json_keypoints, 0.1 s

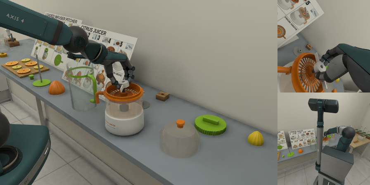R 385 281 1030, 27 7 -96, 63 74 23, 29, tips 16 23 125, 24 68 125, 6 66 125. Base. Camera 516 -548 1398, -8 89 -44, 100 9 -1
{"arm": {"points": [352.4, 273.1, 1144.7, 369.9, 263.0, 1023.9, 400.9, 299.4, 1035.3], "thumb": [15.8, 22.8, 124.5], "index": [23.6, 67.8, 125.5], "middle": [6.5, 66.1, 124.8]}, "base": [0.0, 0.0, 0.000]}

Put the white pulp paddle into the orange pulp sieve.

{"arm": {"points": [352.7, 273.2, 1142.6, 375.0, 268.7, 1023.5, 396.4, 293.7, 1031.4], "thumb": [16.5, 34.3, 122.3], "index": [22.7, 62.8, 124.4], "middle": [6.4, 60.2, 122.8]}}
